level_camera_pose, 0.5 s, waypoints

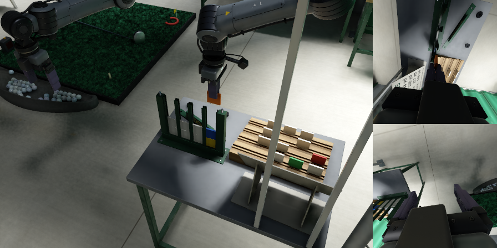R -512 665 859, 0 100 0, -90 0 43, 94. L 51 713 819, 0 100 0, 43 0 90, 5. Base. Camera 1022, -4 72 69, 100 6 0
R372666465500600500410500543094 L513678455500600500543500590005 B500500500

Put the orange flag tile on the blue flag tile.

L511695455500600500543500590000
